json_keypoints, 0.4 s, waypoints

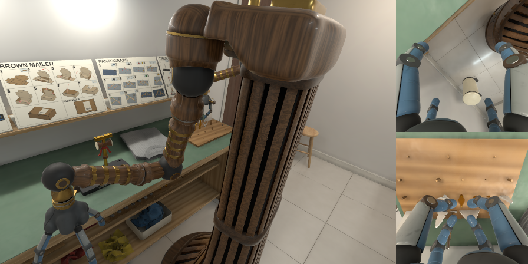R 549 -611 128, 0 1 -100, 81 58 1, 43, tips 0 -31 179, 31 0 179, 0 31 179, -31 0 179. L 305 548 68, 0 0 -100, 0 -100 0, 195, tips 0 110 179, 110 0 179, 0 -110 179, -110 0 179. Base. Camera -283 774 791, 47 -76 -45, -82 -56 10
{"right": {"points": [548.9, -612.7, 248.3, 523.1, -629.7, 128.2, 574.4, -593.2, 128.5], "thumb": [0.0, -31.0, 178.5], "index": [30.8, 0.0, 178.6], "middle": [0.1, 31.5, 178.8], "ring": [-31.5, 0.0, 178.9]}, "left": {"points": [305.7, 547.2, 187.9, 305.4, 439.8, 67.7, 305.4, 655.2, 68.2], "thumb": [0.0, 109.7, 178.9], "index": [109.8, 0.0, 178.8], "middle": [0.0, -109.8, 178.8], "ring": [-109.8, 0.0, 178.8]}, "base": [0.0, 0.0, 0.000]}

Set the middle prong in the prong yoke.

{"right": {"points": [548.4, -615.5, 244.6, 523.0, -633.2, 124.5, 574.2, -596.7, 124.7], "thumb": [0.0, -30.5, 178.6], "index": [31.0, 0.0, 178.7], "middle": [0.2, 31.4, 178.9], "ring": [-32.2, 0.0, 178.3]}, "left": {"points": [305.7, 547.5, 187.9, 305.4, 440.0, 67.7, 305.4, 655.4, 68.1]}, "base": [0.0, -0.1, 0.000]}
